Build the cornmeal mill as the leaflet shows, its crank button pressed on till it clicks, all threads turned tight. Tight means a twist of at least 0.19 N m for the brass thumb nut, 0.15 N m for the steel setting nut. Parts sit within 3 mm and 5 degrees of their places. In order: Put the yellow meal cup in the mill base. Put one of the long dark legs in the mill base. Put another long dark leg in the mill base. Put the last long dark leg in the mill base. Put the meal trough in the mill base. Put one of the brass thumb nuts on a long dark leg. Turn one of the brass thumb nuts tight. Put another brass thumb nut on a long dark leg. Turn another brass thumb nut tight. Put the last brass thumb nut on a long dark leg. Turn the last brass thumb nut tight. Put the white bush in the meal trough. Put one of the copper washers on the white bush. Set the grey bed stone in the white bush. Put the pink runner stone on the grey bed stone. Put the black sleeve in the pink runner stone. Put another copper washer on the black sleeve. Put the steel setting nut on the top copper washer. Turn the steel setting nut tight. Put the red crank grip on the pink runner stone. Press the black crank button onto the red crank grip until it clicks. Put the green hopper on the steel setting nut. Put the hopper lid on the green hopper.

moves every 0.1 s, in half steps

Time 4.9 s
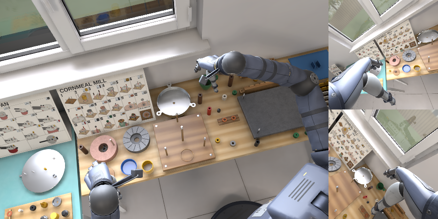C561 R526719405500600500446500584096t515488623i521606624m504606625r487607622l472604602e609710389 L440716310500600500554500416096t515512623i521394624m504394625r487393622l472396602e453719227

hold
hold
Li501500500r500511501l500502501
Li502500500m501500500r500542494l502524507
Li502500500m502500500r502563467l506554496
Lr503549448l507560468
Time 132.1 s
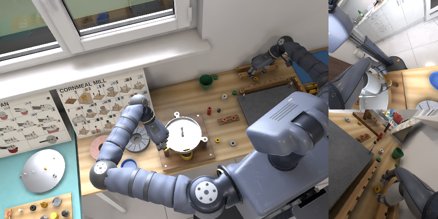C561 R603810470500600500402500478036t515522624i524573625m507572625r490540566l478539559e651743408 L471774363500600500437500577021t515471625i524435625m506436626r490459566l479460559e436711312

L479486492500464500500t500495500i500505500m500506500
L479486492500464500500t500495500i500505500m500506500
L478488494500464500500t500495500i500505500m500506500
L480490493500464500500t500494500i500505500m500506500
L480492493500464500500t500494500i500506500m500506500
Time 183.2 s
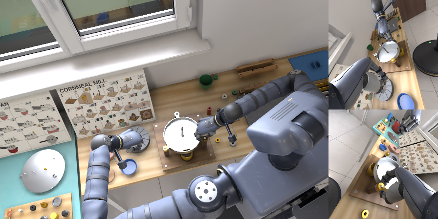C561 R525793376500600501400500498013t510536622i523566624m510562625r490540559l479539554e621747415 L451770356500600500421500439000t513457619i518452624m507452624r490457557l478459552e437707267

R501498491498552499500t511536482i499488496m496474487l500501498 Lt502494496i503504498m497504498l500499498
R501498488499552502500i498487496m497477489 Lt502502500i506500501m499500501r499499498l500499498
R495498489499552502500t513532484i497482494m501490496r500501499l500501499 Lt501510503i503496502m503496503r499499498
R493498485500552500500i497480493m500490495l500501499 Lr500500501l500500501
R493498483500546500500t510533482i498483495m499488494r499501499e460534473 Lm501498501r500501503l501501503
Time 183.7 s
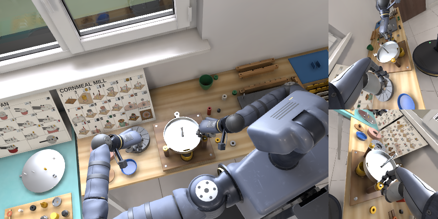C561 R526793376500600501411500545000t508542621i523566624m505547621r490541557l478541551e617758407 L451769357500600500420500439000t514464621i525449626m505449626r490457556l478458551e437707267

R493498483500538500500r499501499l500501499 Lt501487496i498508497m499507496r500502504l501502504
R493498485500524500500t512533482i498483495m499487493r500502499 Lt504471487i494516492m499515490l501501502
R492498487499510502500m499485490 Lt505466482i494518490m499517488r500500499l501500500
R492498487t513533481i498482494m499483489r500501500 Lt504475486i495512493m499513491r500499497l500499498
R493498485498500499500t513534481i498482494m498482489 Lt502483491i497508496m498509494
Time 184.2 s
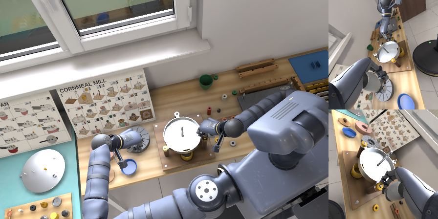C561 R526793376500600501419499559000t506546620i523565624m506551624r490543556l478542551e613761404 L451769357500600500420500439000t515455619i522452624m507453623r490457557l478459552e437707267

Lt501491495i500506498m498505497r500499498l500499498
Rm498480488 Lt499499499i500502500m497501500r500499498l500499498
R493498485499498502500t513527485i498484494m498483489r500500501l500499501 Lt498508502i499496502m498497502r500499498
Rt511508497i499493498m500497496r500499502l501498502 Lt498510502i500496501m500496502r500499499
Rt508485503i500503500m500513498r500498505l501499505 Lr500501502l501501502
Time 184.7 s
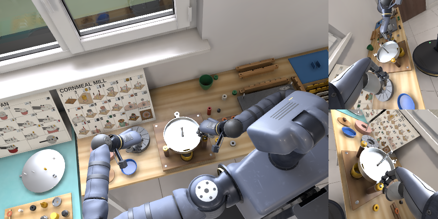C561 R526793376500600501420500559000t506546620i524566624m507555626r490542557l478541552e612761404 L451769356500600500421500439000t514462620i524451625m505450625r490456555l478457550e437707267

Rt506476504i500506501m500517499r500498508l501499505 Lt500497500i500502500m500502499r500502504l501502504
Rt508475504i500506501m500516500l500499503 Lt503479492i498508496m500511494
Rt510482502i500505501m500510501r500499505l500500502 Lt506466482i495515491m499517488l500500501
Rt504494500i500501500m500503500r500500502l500500502 Lt505473485i495513493m500514491r500499498l500499498
Rt501501500r500500501 Lt502485492i497509496m500508495
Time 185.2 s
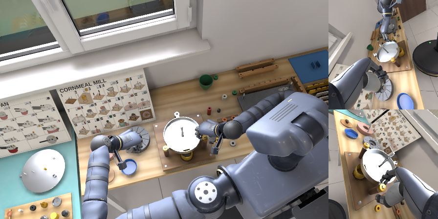C561 R525793374500600500419500558038t516519624i524572625m507572625r490540566l478540558e611762404 L451770356500600500421500439000t516453618i522451625m506455623r490458557l478459552e437707267

R502500504500486500500m500499500 Lt500493497i500507498m499504498r500499498l500499498
R500500503500460500500l500500501 L500500500t498501499i500503499m497500500r500499498l500499498
R502500501500432500500 Lt496509502i499497501m498496503r499499498
R502500501500408500500e540426554 Lt497511502i500496501m500495503
R500500503500406500500l501499501 Lr500501502l501501502
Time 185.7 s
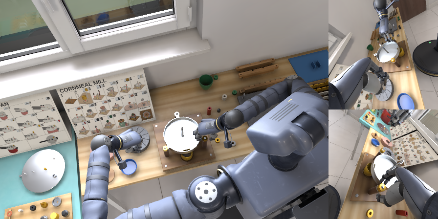C561 R525793375500600501400500506036t515522624i524573625m507571625r490540566l478540559e619752412 L451769356500600500421500439000t514461620i525452625m505451625r490457555l478457550e437707267

R499500504497420500500 L500500500i501496501r500501504l501502503
R499500502497446500500 Lt501487496i499503498m500506496r500501504l501502504
Ri500499500 Lt504472488i496511495m499514491
R500498500499494502500 Lt506467482i496513492m499517489r500500499l500499500
Lt504477488i497507496m498512492r500499497l500499498
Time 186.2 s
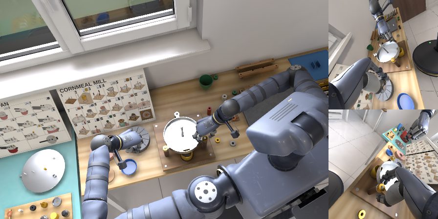C561 R525792375500600500404500474035t515522624i524571625m507571625r490540566l479539560e620742418 L451770356500600500421500439000t514456619i522456623m507452624r490458558l478459553e437707267

Rt500505500i500496500m500495500 Lt503486493i499503498m497508495
Lt502495497i501500500m497504498r500499498l500499498
Ri500496500m500495500 Lt501503500i500495502m499501500r500499498l500499498
Rt500504500i500496500m500495500 Lt500511503i501494502m502496502r500499498l500499498
Ri500496500m500495500 Lr500501500l501500500
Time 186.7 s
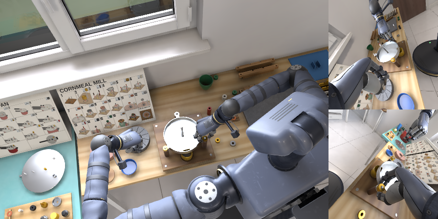C561 R525792375499600500404499474022t515528624i524565625m507564625r490540566l479539560e620742418 L451770356500600500421500439000t515460619i525450625m505451625r490456555l478458550e437707267

Rt500504500i500495500m500495500 Li500498501r500501503l501501502
Rt499504500i500501500m499500500 Lt501488496i497507498m500507497r500502504l501502504
Rt500501500i500499500m500498500 Lt504472487i494515493m499515491r500501503
Rt501516495i499491497m499491496r500500499l500500499 Lt505467482i494518490m499517488r499500500l501500500
Rt503530487i498483494m499484492r500500497l500500497 Lt504475486i495512493m498513491r500499498l500499498
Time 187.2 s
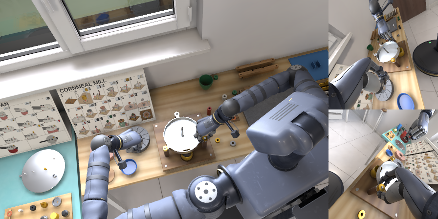C561 R525792375499600500404499474017t516531624i524564625m506562625r490540565l479539559e620742418 L451770356500600500421500439000t515455619i523453624m507453623r490458558l479459553e437707267

Rt505539480i497478491m499479489l501500497 Lt502483491i497508496m497509494
Rr500500497 Lt501490495i501507497m498505497r500499498l500499498
R501500498500506500500m499479490r500500497l501501497 Lt499498499i501502500m497501500r500499498l500499498
R502500494498518499500 Lt498507502i499496502m497497502r500499498
R502500494498532499500t502538480r500500497l500500498 Lt498510503i500496502
